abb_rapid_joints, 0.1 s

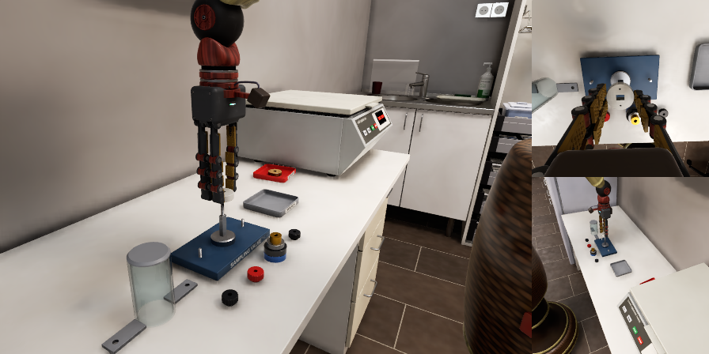R joints 45 26 35 82 0 37 9, 458 -422 886, 0 0 -100, -81 -59 0, 42. Torso joints 263. Base. Camera 620 134 1112, -39 -86 -34, -91 40 2
MoveAbsJ [44.7,25.6,35.1,81.8,0.1,37.3,8.8], vmax, fine, tool0;
g_MoveTo 42.5;
Set_torso [263.0];
Set_base [0.0,0.0,0.0];

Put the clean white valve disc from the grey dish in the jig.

MoveAbsJ [44.5,25.8,35.2,81.7,-0.6,37.0,9.1], vmax, fine, tool0;
g_MoveTo 36.8;
